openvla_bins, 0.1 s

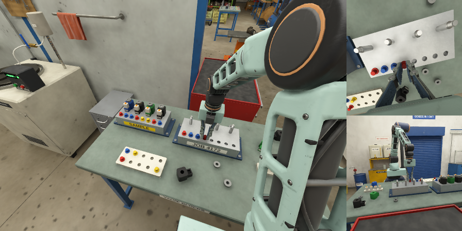R 157 95 680, 0 72 69, 96 20 -21, 14. Base. Head 17 44. Camera 640, 0 -72 -69

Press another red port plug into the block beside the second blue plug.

128 130 130 128 128 128 12 128 128 128 128 128
